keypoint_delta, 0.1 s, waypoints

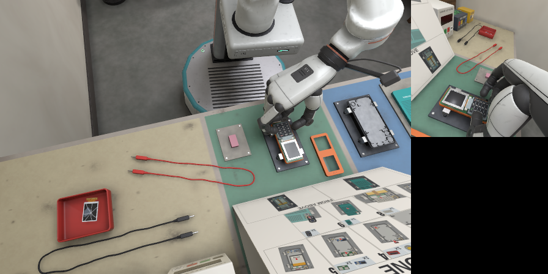R 218 570 234, 6 94 -34, -97 -2 -23, 22, tips 23 36 154, 24 97 157, 9 62 105, -14 59 91, -31 57 82. Camera 605, 1 94 35, 100 -1 0

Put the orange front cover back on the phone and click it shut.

R529479488508501500493500497t499495502i499505501r500499501l501499502
